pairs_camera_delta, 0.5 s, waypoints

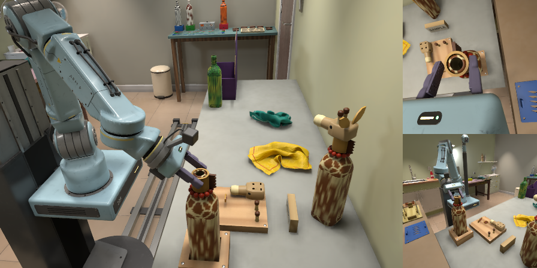R -9 101 621, 76 61 22, -15 49 -86, 48. Camera 666, -6 -87 -49

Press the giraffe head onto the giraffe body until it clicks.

position x=+4 y=-26 z=-11 rotation rx=+0.2 ry=-0.8 rz=+1.3
